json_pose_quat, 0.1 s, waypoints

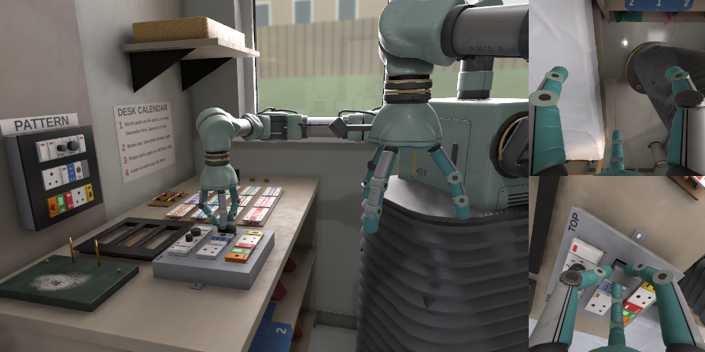R 571 -191 77, 0 0 -100, -87 50 0, 22, tips 0 -16 146, 18 10 146, -17 10 146. L 360 221 228, 0 0 -100, 0 -100 0, 142, tips 0 82 147, 71 -41 147, -71 -41 147. Base. Camera 666 627 398, -24 -94 -24, -97 26 -3
{"right": {"position": [0.571, -0.191, 0.077], "rotation": [0.003, 0.501, -0.865, 0.000], "gripper": 0.022, "thumb": [0.000, -0.016, 0.146], "index": [0.018, 0.010, 0.146], "middle": [-0.017, 0.010, 0.146]}, "left": {"position": [0.360, 0.221, 0.228], "rotation": [0.000, -1.000, -0.001, 0.001], "gripper": 0.142, "thumb": [0.000, 0.082, 0.147], "index": [0.071, -0.041, 0.147], "middle": [-0.071, -0.041, 0.147]}, "base": [0.000, 0.000, 0.000]}

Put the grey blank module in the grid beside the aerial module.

{"right": {"position": [0.570, -0.191, 0.068], "rotation": [0.003, 0.499, -0.867, 0.000], "gripper": 0.007, "thumb": [0.000, -0.013, 0.144], "index": [0.005, 0.007, 0.140], "middle": [-0.004, 0.006, 0.140]}, "left": {"rotation": [0.000, -1.000, -0.001, 0.000]}}
